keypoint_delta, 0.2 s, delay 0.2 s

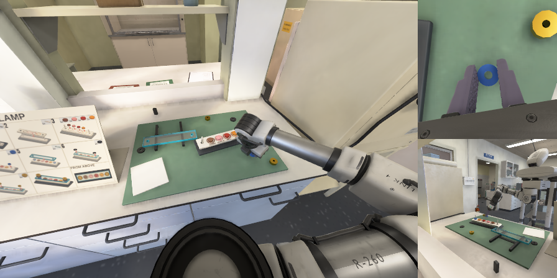R 194 470 381, 34 89 29, 65 0 -76, 24. Base. Head 3 46. Camera 518, 0 71 70, 100 0 0

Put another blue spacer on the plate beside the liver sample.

R416463523500499496492499513 B500500500 E501500
